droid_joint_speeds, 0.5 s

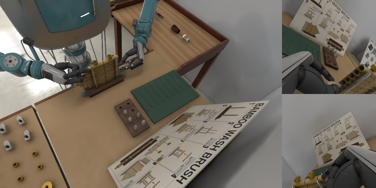R joints -7 46 -38 123 -43 -2 146, 338 -62 135, 9 97 -24, 99 -7 9, 0, tips 21 44 80, 17 50 125, 6 43 75. L joints 2 53 -48 111 13 6 108, 341 100 65, 0 -97 -23, -98 -4 17, 1, tips 17 -35 124, 16 -56 126, 7 -45 63. Torso joints 341. Base. Camera 745 -163 586, -39 39 -84, 60 80 9

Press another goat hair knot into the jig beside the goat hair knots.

[0.00, 0.00, 0.00, 0.00, 0.00, 0.00, 0.00, 1.00, 0.000, 0.000, 0.000, 0.000, 0.002, 0.000, 0.000, 0.000, 0.000, 0.00, 0.00, 0.00, 0.00, 0.01, 0.00, 0.00, 1.00, 0.005, -0.030, -0.017, 0.007, 0.028, -0.021, 0.000, 0.000, 0.000, 0.000, 0.000, 0.000, 0.000]
